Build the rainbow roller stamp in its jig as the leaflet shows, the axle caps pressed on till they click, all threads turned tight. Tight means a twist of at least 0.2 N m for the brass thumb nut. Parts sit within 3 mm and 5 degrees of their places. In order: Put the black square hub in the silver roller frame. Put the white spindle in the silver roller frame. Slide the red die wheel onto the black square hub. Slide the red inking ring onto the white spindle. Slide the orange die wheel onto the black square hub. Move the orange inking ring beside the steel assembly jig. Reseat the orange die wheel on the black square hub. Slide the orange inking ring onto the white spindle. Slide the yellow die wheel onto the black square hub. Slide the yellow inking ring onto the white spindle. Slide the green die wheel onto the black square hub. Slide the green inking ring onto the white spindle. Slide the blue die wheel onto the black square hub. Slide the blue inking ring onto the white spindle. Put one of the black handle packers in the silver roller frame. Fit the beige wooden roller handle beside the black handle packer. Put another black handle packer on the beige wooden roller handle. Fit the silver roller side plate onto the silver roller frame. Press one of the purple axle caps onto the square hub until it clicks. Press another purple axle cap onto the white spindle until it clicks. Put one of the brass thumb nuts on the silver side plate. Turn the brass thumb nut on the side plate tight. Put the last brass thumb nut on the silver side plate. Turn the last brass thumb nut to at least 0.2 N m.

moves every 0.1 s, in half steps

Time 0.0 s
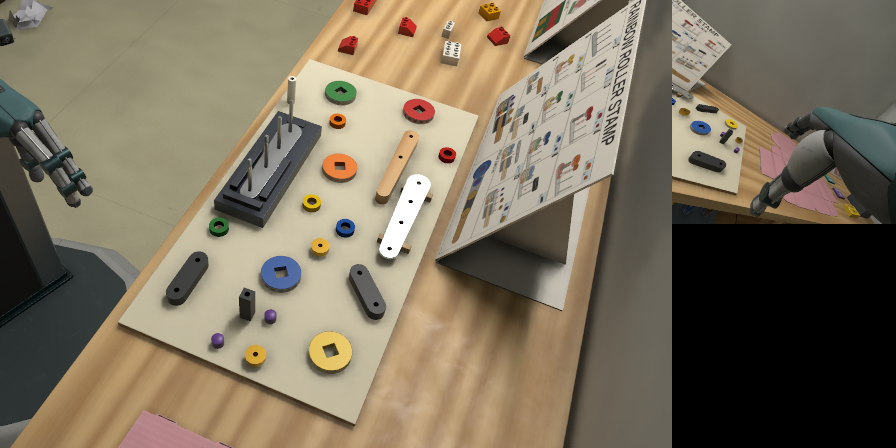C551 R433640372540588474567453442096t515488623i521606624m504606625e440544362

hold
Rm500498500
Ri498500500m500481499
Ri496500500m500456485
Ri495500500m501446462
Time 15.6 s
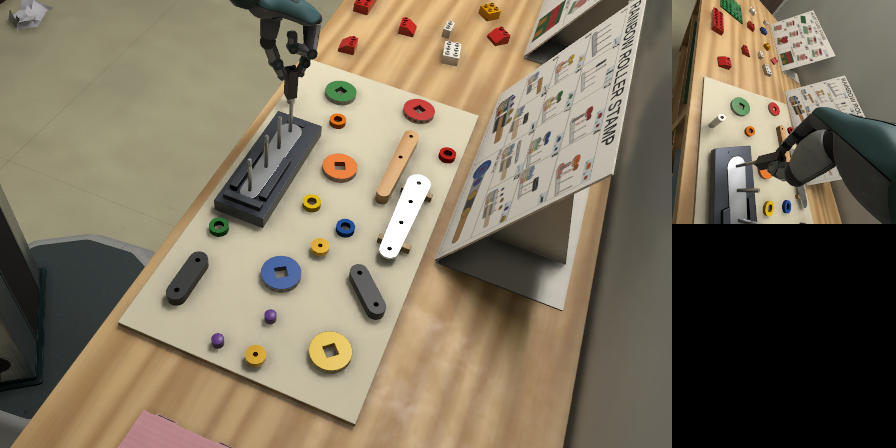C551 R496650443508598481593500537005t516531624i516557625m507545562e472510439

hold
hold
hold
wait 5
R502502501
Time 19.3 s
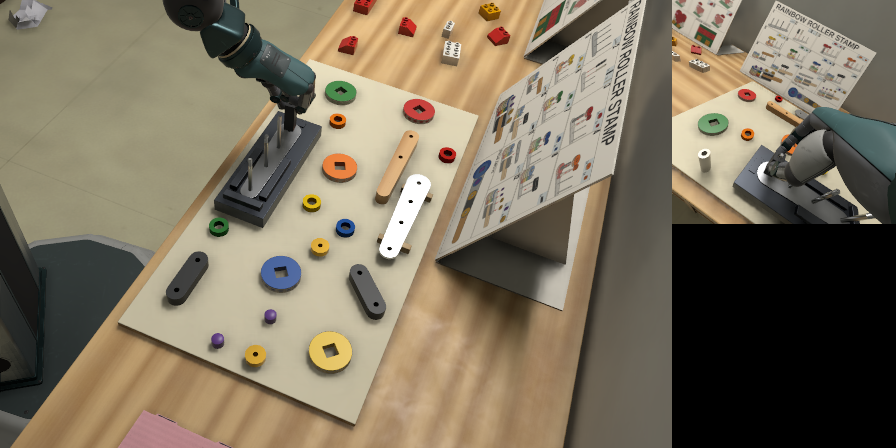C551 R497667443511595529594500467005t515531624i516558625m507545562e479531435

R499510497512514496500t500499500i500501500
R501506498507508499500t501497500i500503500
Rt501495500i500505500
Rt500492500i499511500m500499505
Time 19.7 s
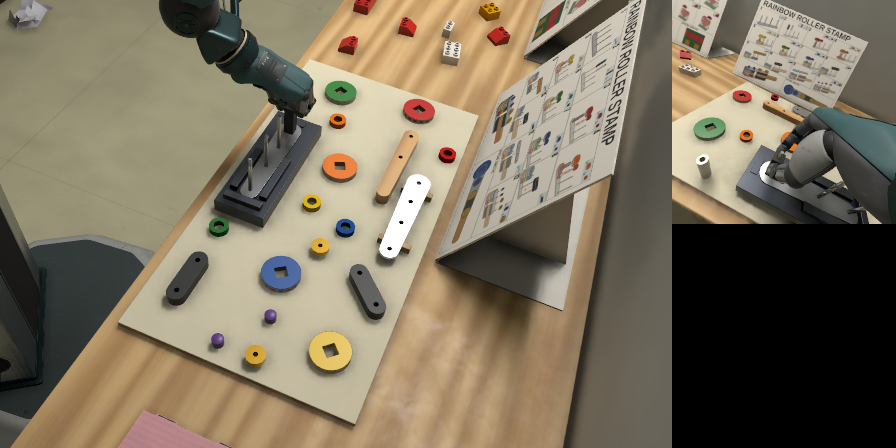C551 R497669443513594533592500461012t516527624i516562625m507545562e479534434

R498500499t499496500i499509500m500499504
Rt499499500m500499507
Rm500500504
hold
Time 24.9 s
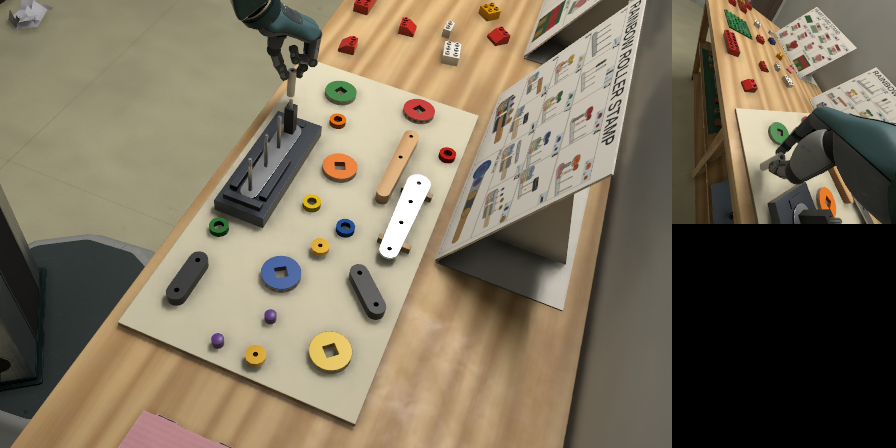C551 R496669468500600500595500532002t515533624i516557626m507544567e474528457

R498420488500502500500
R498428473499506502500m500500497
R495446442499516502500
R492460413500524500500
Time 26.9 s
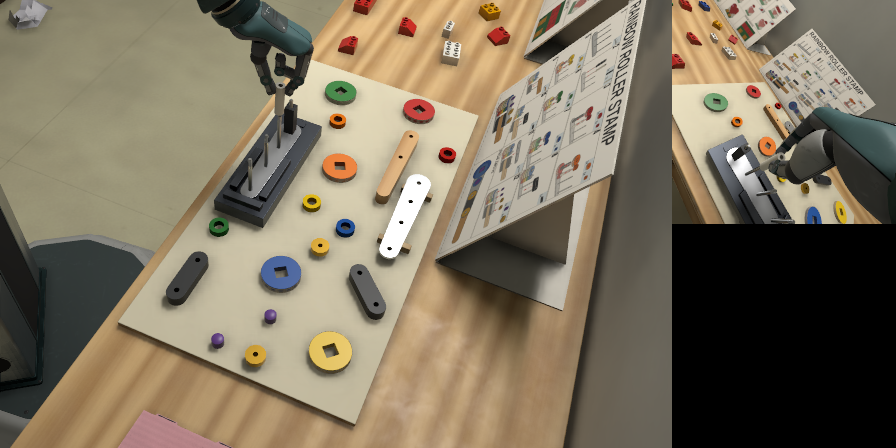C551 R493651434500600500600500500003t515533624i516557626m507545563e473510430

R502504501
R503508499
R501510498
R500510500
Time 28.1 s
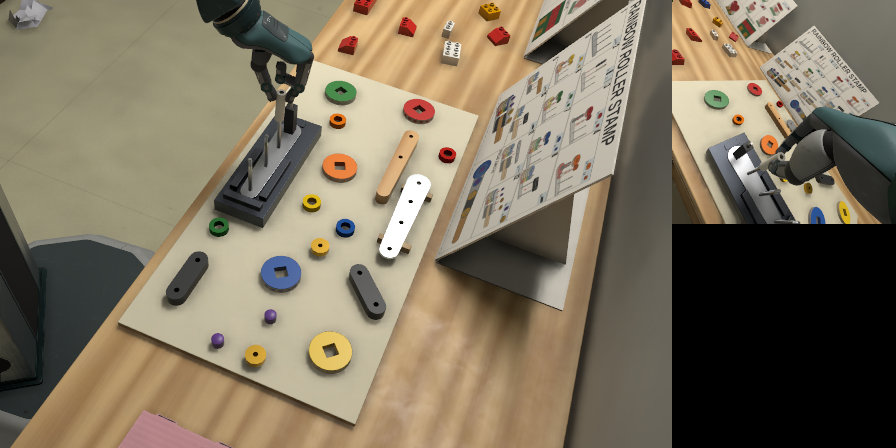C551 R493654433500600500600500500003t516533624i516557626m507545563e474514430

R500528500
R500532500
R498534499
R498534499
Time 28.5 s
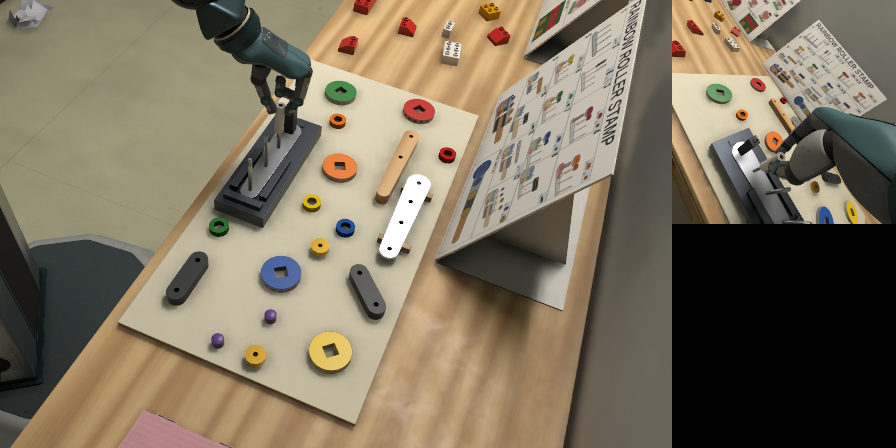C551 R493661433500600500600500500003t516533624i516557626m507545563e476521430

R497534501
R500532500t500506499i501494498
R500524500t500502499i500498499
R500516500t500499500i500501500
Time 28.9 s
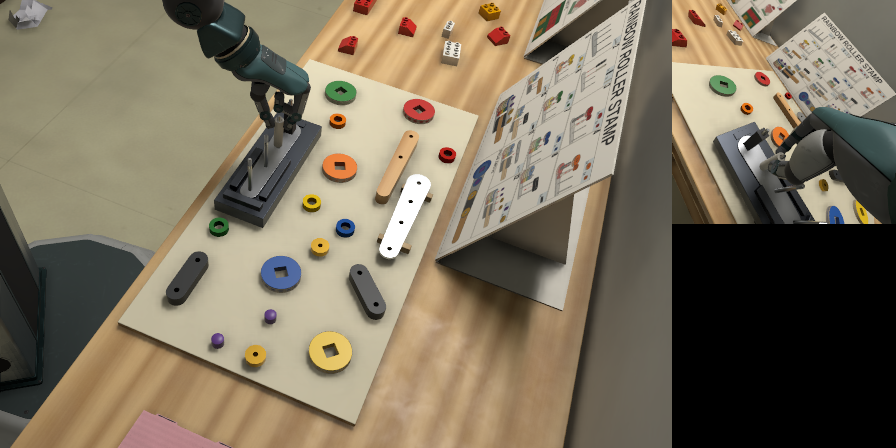C551 R493668433500600500600500500003t516533624i516557625m507545563e478528430

Rt500497500i499503500
R500502500t500495500i499505500
Rt500493500i499509500m500498503
Rt500497500i500507500m499499507
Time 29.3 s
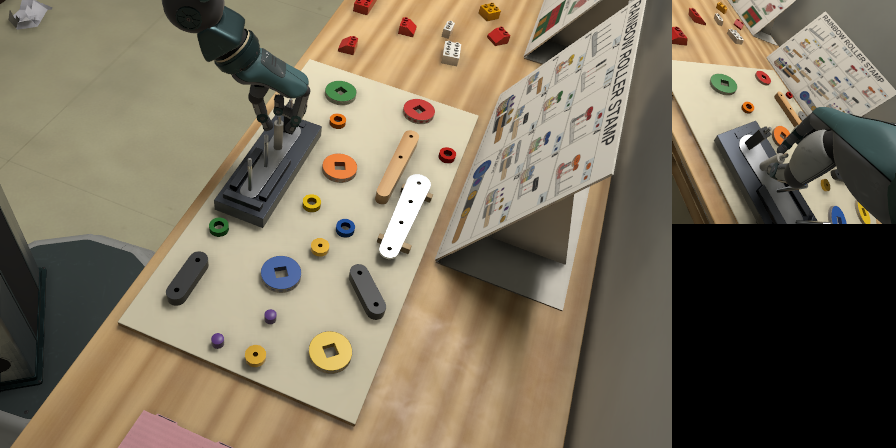C551 R493669433500600500600500500011t516527624i515563626m507544564e478529430

Rt500500501i500503500m499500506
Rm500500503
Rm500500502
Rm500500502
R500498500m500500502
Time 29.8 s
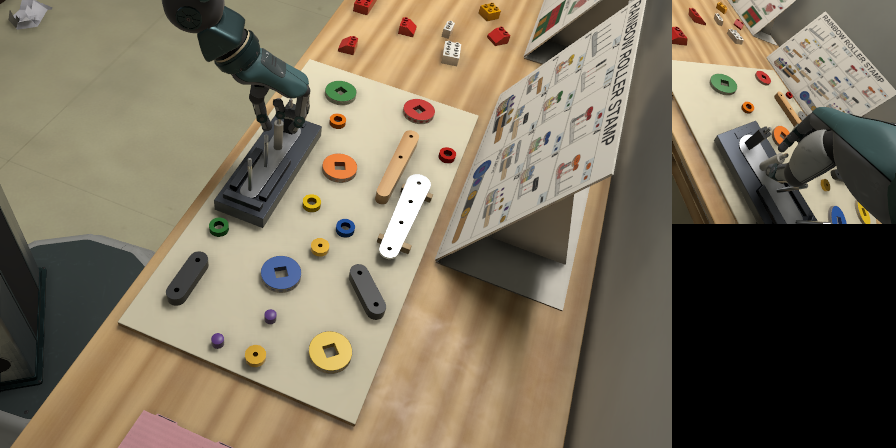C551 R493669433500600500600500500013t516527625i515566626m506543570e478529430

R500486500m500500502
R500472500m500500502
R504454501m500500502
R510444506t500495500i500505500m500500502
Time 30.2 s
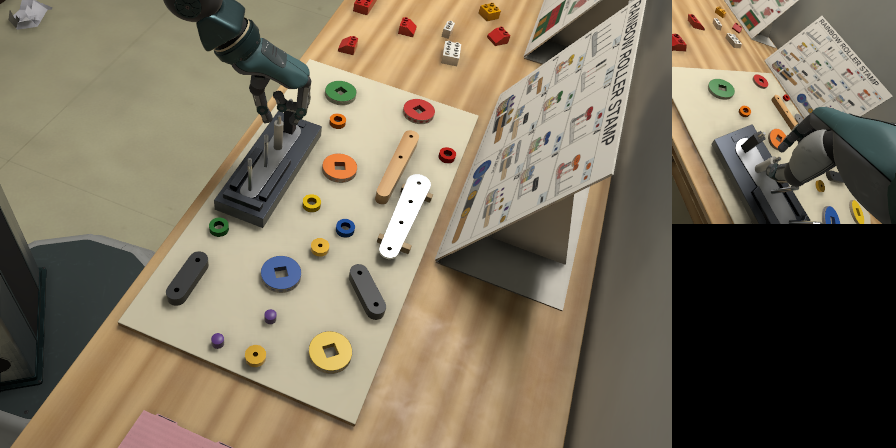C551 R493663434500600500600500500012t516527625i515566626m506543573e477523430

R529460518502496501500t500483500i500517500
R553486530502494501500t500478500i500522500
R576512541502492501500
R590526549500490500500
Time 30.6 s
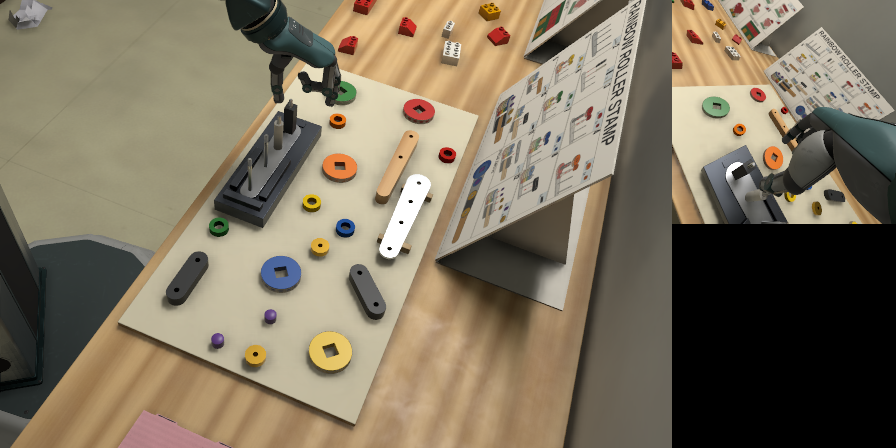C551 R504659439500600501600500504043t516507625i515587626m506543574e475518434

R594532551500490500500
R593530553502492501500
R593530553503494499500
R593532553503494499500
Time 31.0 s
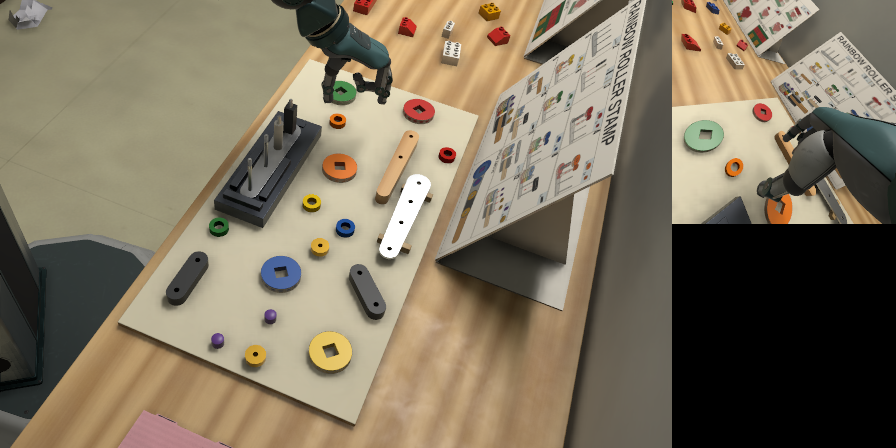C551 R524666450499600502599501510047t516504625i515589626m506543574e477527440

R593532553501494498500
R594530551501494498500
R588528549501496498500
R577526544503496499500
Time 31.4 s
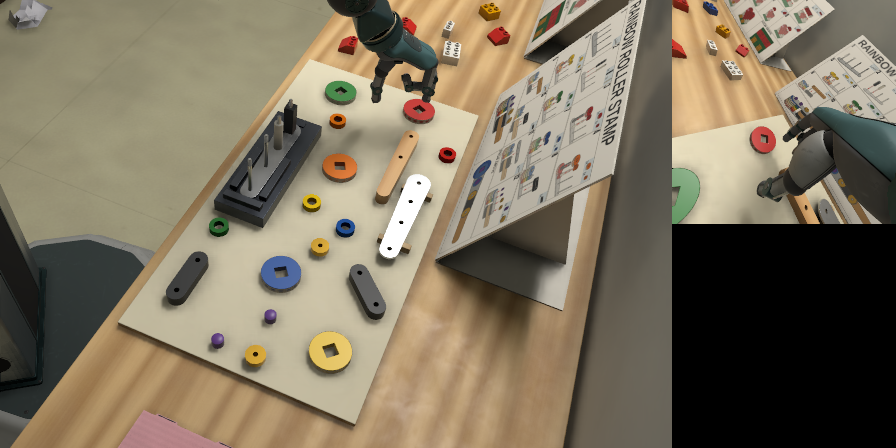C551 R544672461499600502599501514047t516504625i515589626m506543574e478541445

R556520531
R536512519
R516506509
hold
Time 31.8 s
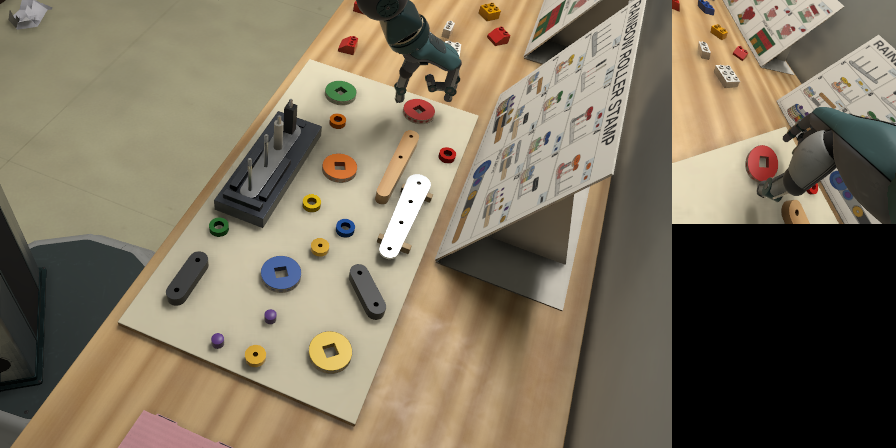C551 R552676466499600503599501515047t516504625i515589626m506543574e478549447

hold
hold
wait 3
R500506500
R499516502500498500500
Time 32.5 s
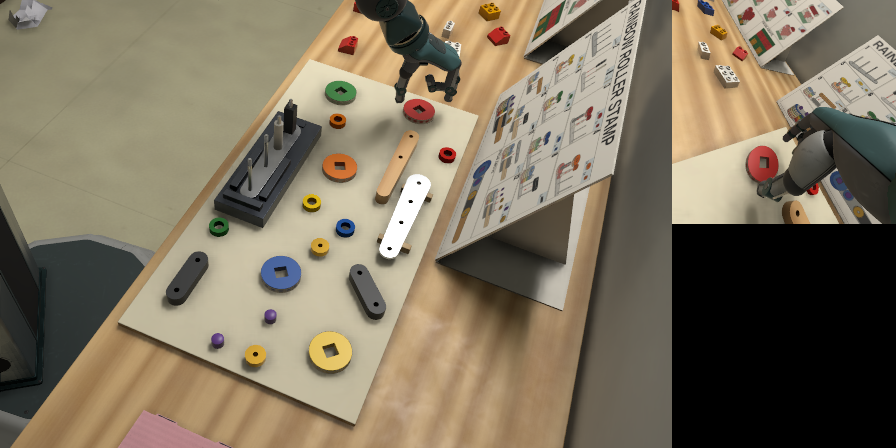C551 R552676466499600503599500515047t516504625i515589626m506543574e478550447

R498528506
R497532507500498500500t500503500i500496500
R500528506
R500520504i500496500
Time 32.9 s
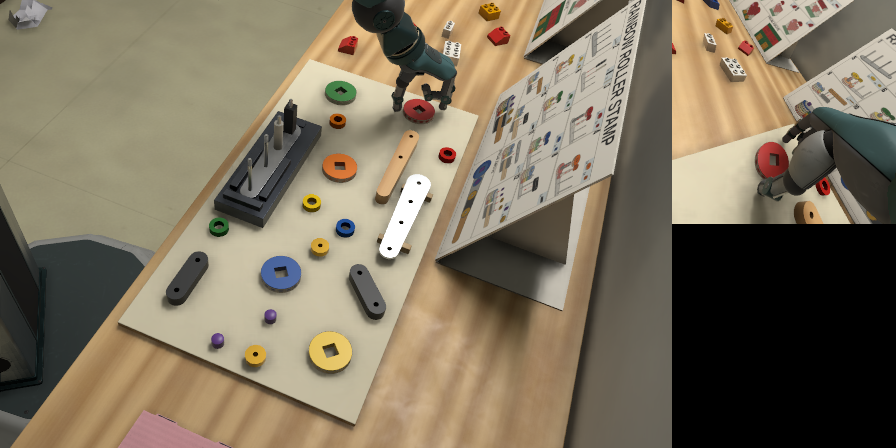C551 R552682467499600503599500516044t516506625i515586626m506543574e477556447

R499512502t499503500i500496500
Ri500496500
Ri500496500
Rt500502500i500495500
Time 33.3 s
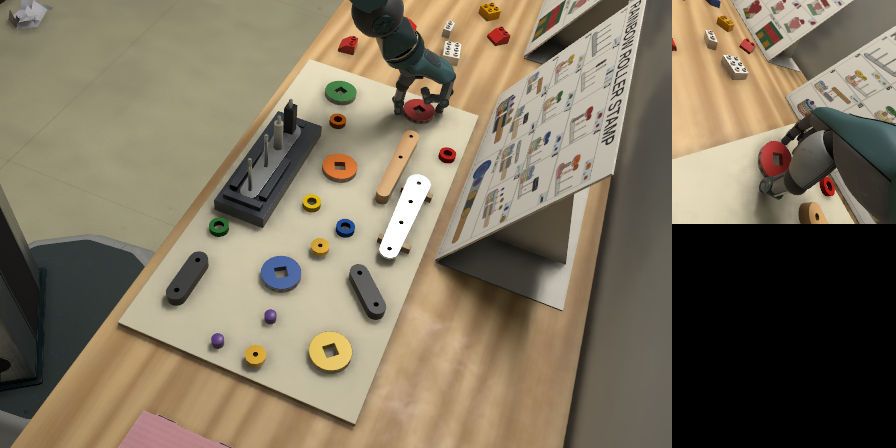C551 R552684467499600503599500517039t515509625i515582626m506543574e477558447

Rt500502500i500495500
Rt500502500i500495500
Rt500503500i500495500
Rt500501500i500497500
Rt501506499i501494499m500500498
Rt501510499i501490498m500500497
Rm500500497
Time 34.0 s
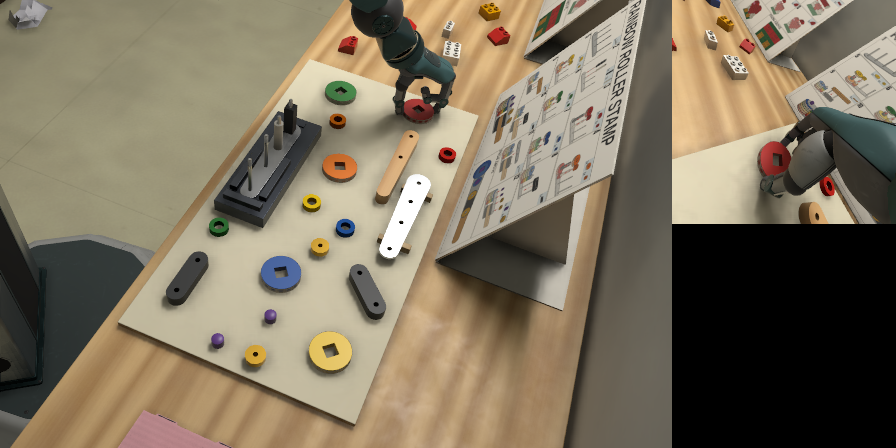C551 R552684467499600503599500517034t515511624i516577625m506543572e477558447

Rt500512499i500489498m500500497
R500500500498498499500m500500497
R499500502492490499500i501489499m500500497
R499500504486480497500m500500497
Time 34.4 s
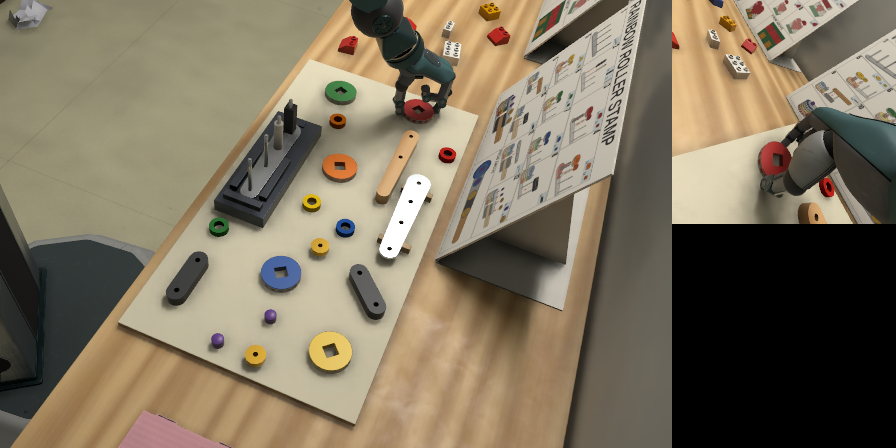C551 R552684467500600501598500520034t515511624i514576625m506543568e477558448

R499500504483474495500
R499500504481472494500m500500497
R497500503480470492500
R496502505480470492500
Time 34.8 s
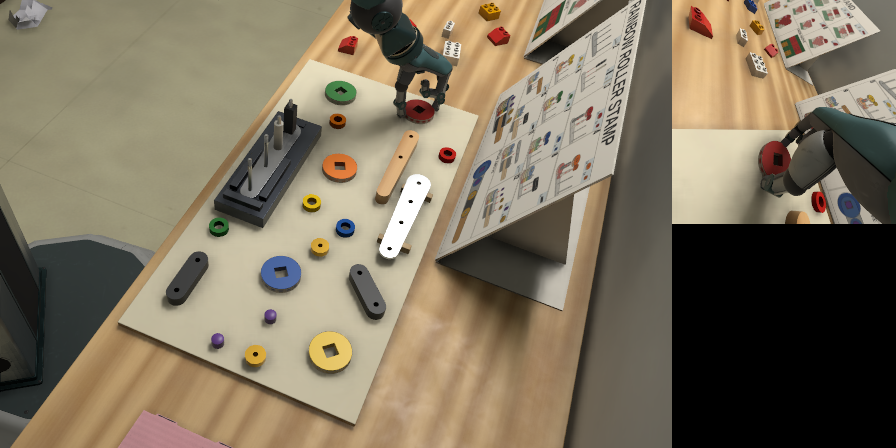C551 R552683467506599487592500539034t515511624i515577625m507543565e477557449

R496502505480470490500t500511499m500501498
R497502503480472490500
R497502503481472488500
R497502503482472486500t500508500i501491499
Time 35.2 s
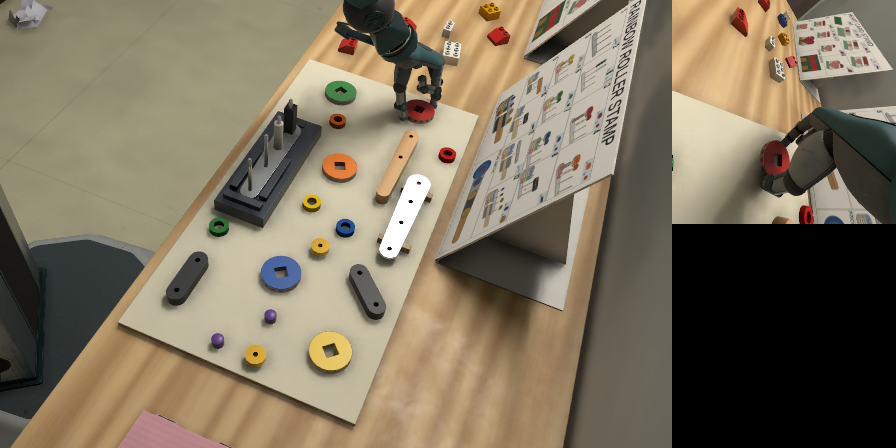C551 R552683468518595475581500558034t515512624i515577626m506544563e476557450

R495502502482474486500t500503500i500497500
R496502500484478487500t500499500i500501500
R497502501490488492500t500497500i500503500
Rt500495500i500505500
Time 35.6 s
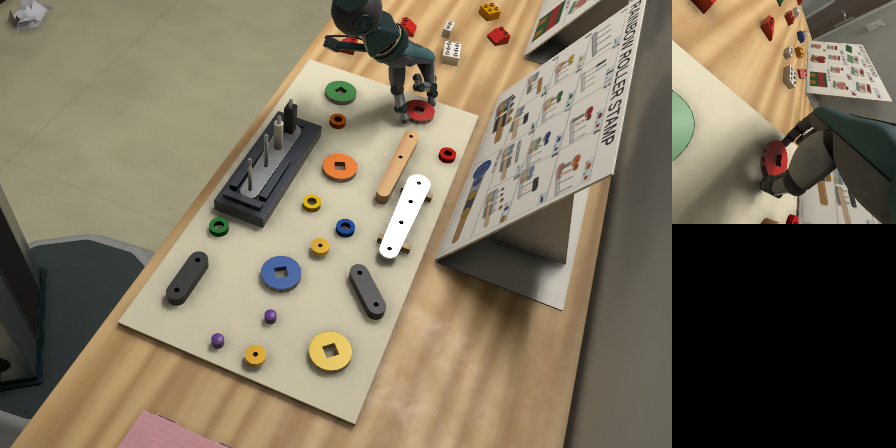C551 R551684468530590469572500570037t515510624i515579626m506544563e476557451

Rt500495500i500509500m500499505
Rt500499500i501509500m500498507
Rt500502500i501507499m500499507
Rm500501506
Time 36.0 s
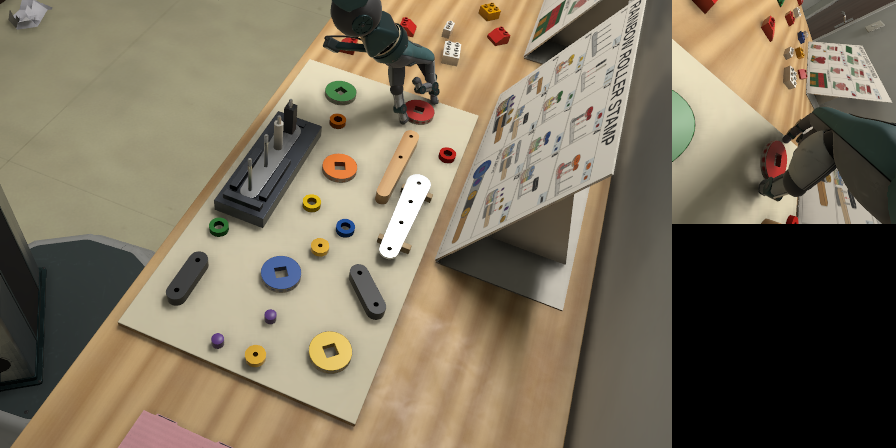C551 R551684468530590469572500570043t515507624i515587625m506542570e476557451

Ri501501500
Rt500503500i500496500
R500500500500500500500t500508500i500491501m500500499
R498500499t500511499i500487500m500500497
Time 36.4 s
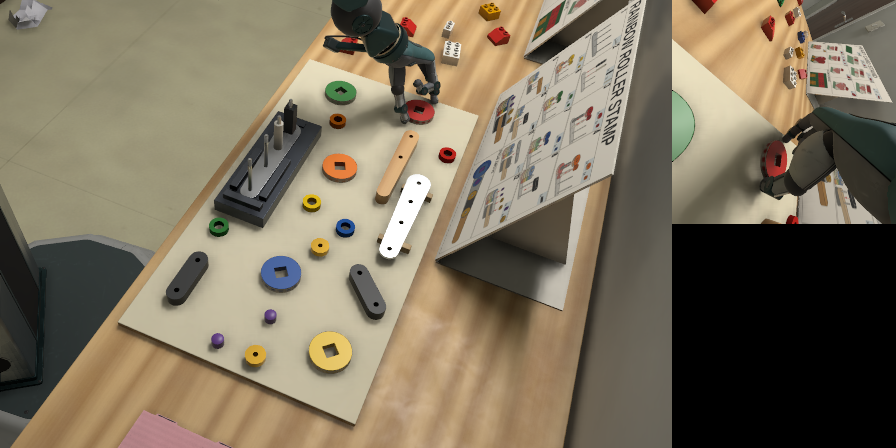C551 R551684468530590469572500570039t515510624i515585625m506544573e476557451

R497500497t501511500i501488500
Rt501509499i501489499m500500497
Rt501509499i501489499m500500497
Rt500510499m500500497
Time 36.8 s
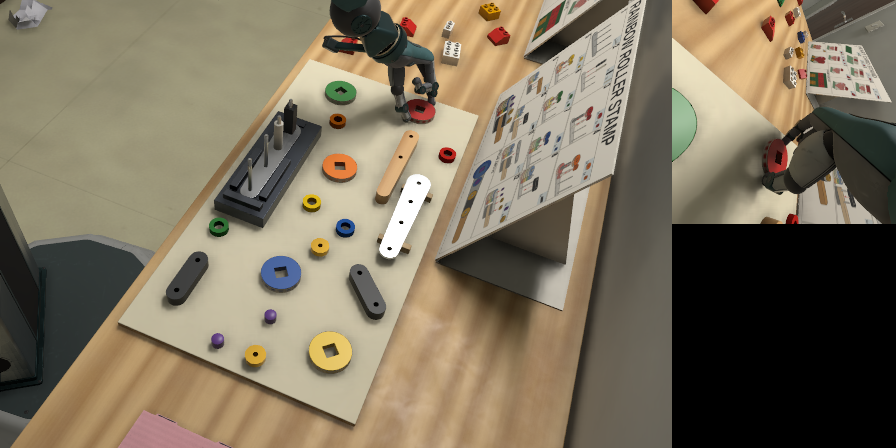C551 R551684468530590469572500570032t515515624i515581625m507544568e476557451

Ri501489499m500500497
Rm500500497
hold
Rm500500497
hold
R500498500
R500490500
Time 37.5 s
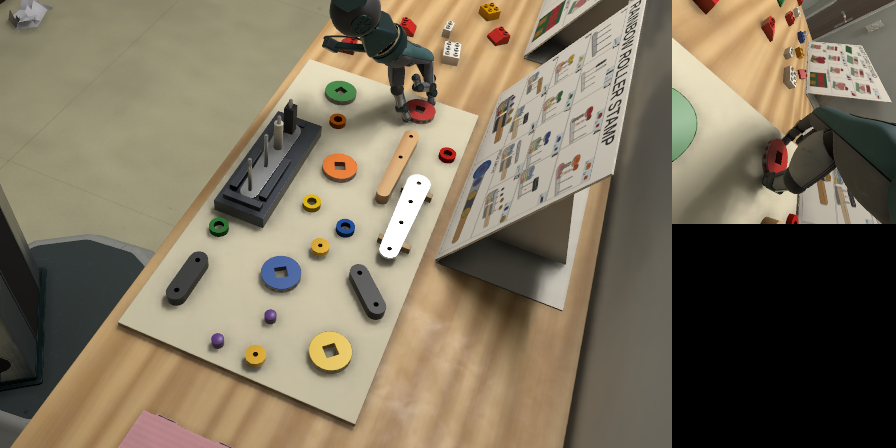C551 R551684468530590469572500570032t515515624i515581625m507544563e476557451

R500476500
R494458498
R484448491
R462450482498500499500
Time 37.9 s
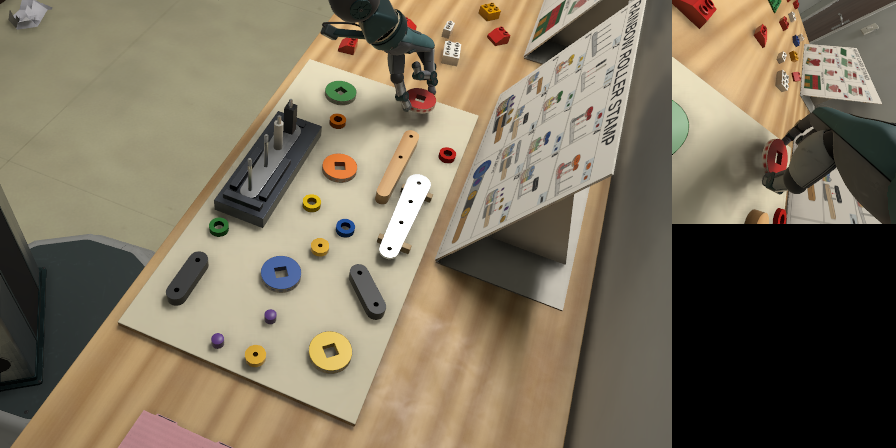C551 R549676467530590469572500570032t515515624i516580626m507544563e477548451

R438460473
R420468463498500499500
R411470460498502499500
R407470458498502499500
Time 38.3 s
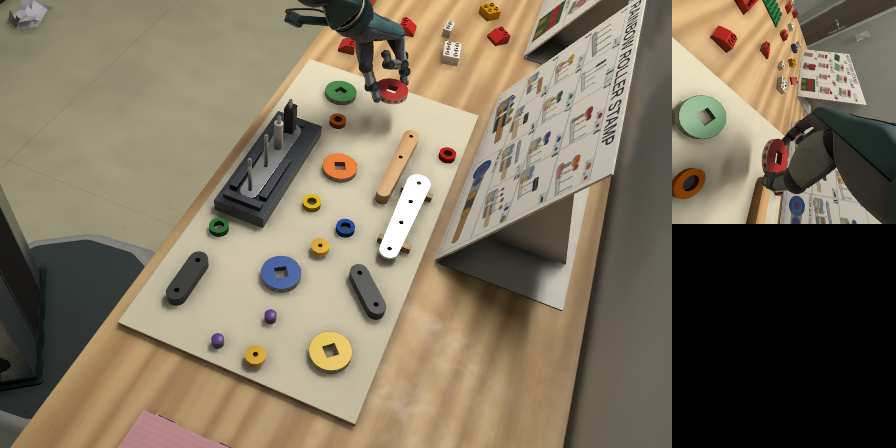C551 R533668461531589468572500570032t515515624i516580626m507544563e477534450

R408472456498502499500
R408472456496502499500
R410472457
R410472457498502499500
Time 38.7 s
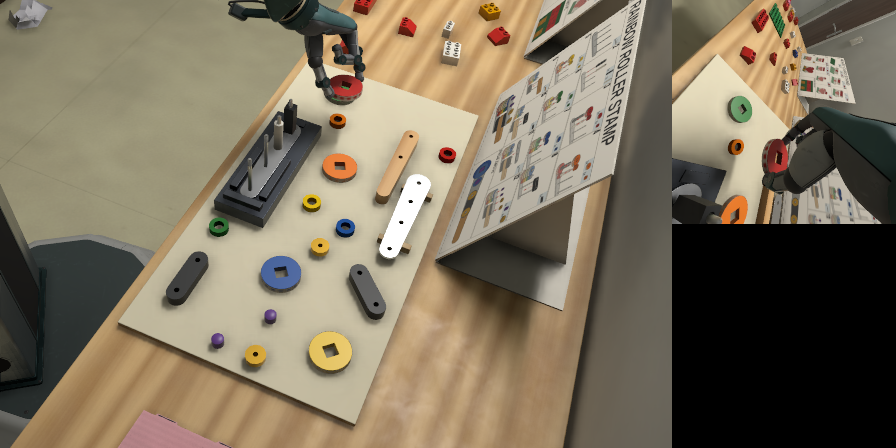C551 R514661452532588466572500569032t515515624i516580626m507544563e476525447

R411474458498504499500
R424480463
R441490470498502499500
R464506481
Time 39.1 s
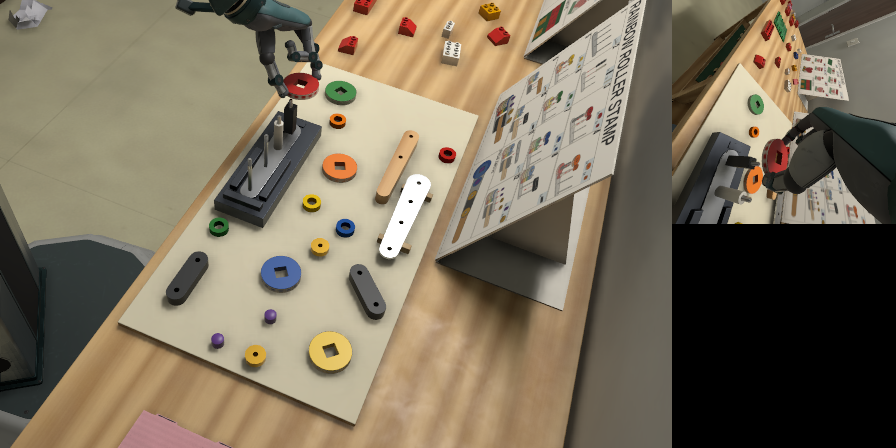C551 R497657445532588464574500567032t515515624i516580626m507544563e475522444

R485516490
R498512495
R499506497500500500500
hold
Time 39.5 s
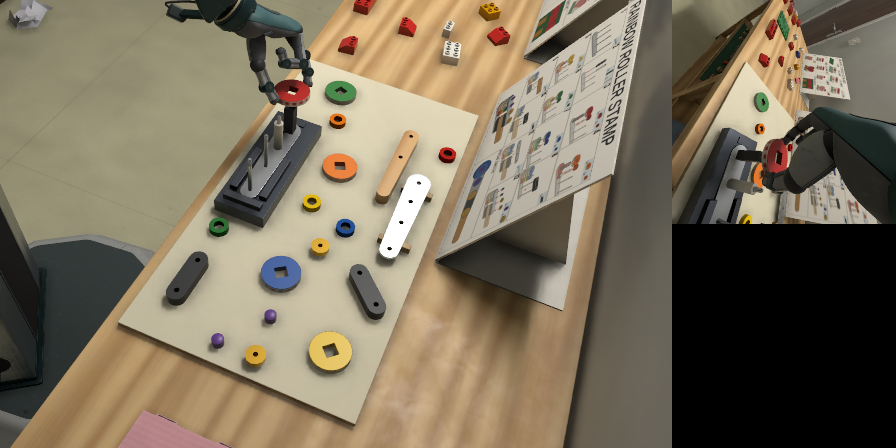C551 R495659444532588464574500567032t515515624i516580625m507544563e476524444

hold
hold
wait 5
R500504500
R500508500
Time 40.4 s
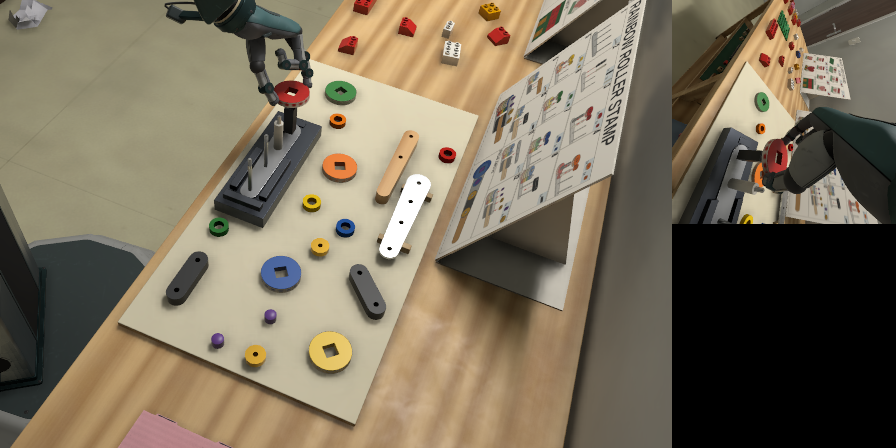C551 R495660444532588464574500567032t515515624i516580626m507544563e476525444

R500512500
R500512500
R500512500
R500510500
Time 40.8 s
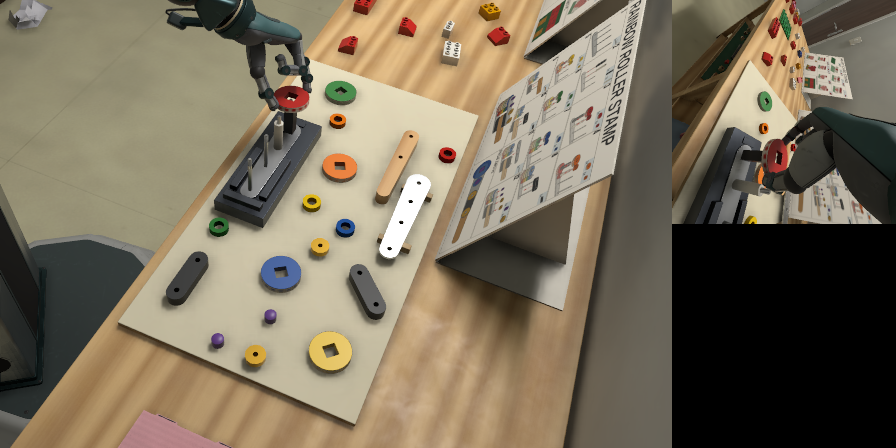C551 R495662444532588464574500567032t515515624i516580626m507544563e477527444

R499510502
R499510502
R500510500
R500510500t501510499i500489499m500501500
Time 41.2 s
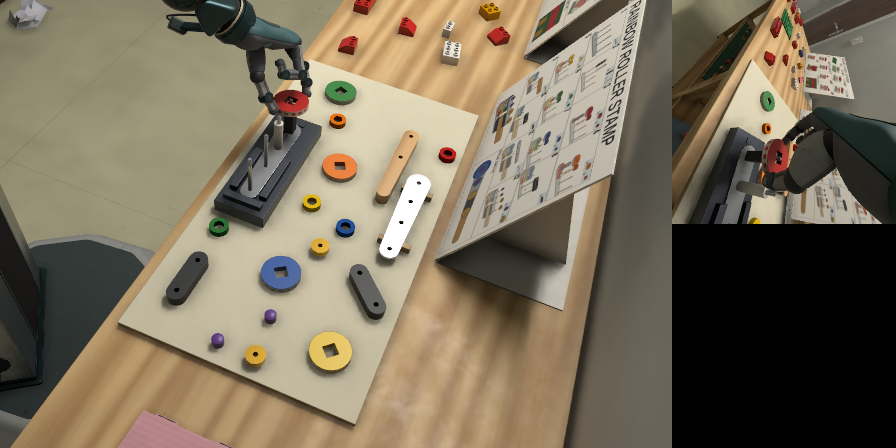C551 R495665444532588464574500567032t515515624i516580625m507544563e477530444

R500510500
R500508500
hold
hold
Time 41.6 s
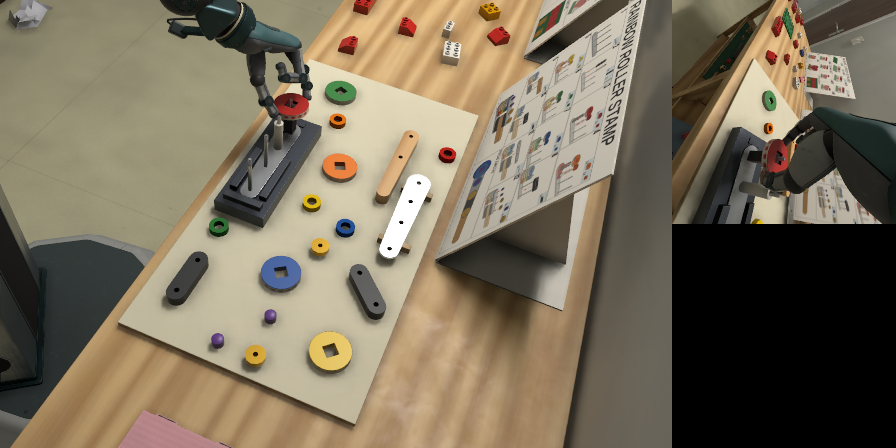C551 R495666444532588464574500567032t515515624i515580625m507545563e478531444

hold
R500508500
R500518500
R500528500
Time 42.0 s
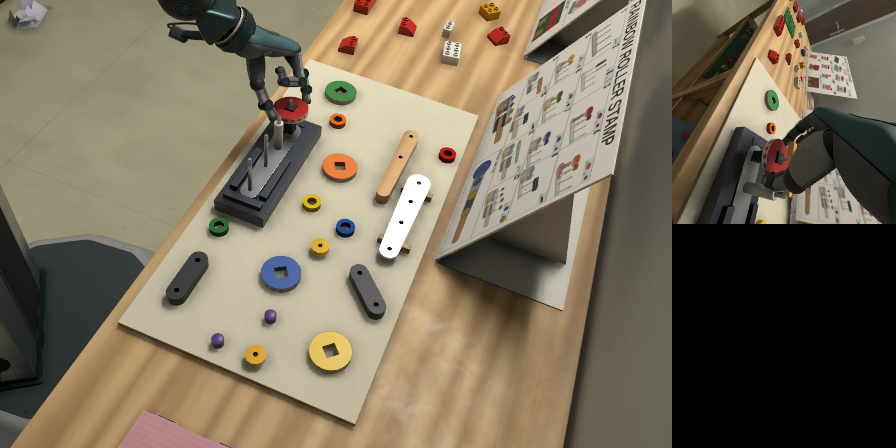C551 R495668444532588464574500567032t515515624i515580625m507545563e478533444

R500532500
R500534500
R500532500t500508499i501492499
R500524500498498499500t500503500i500497500
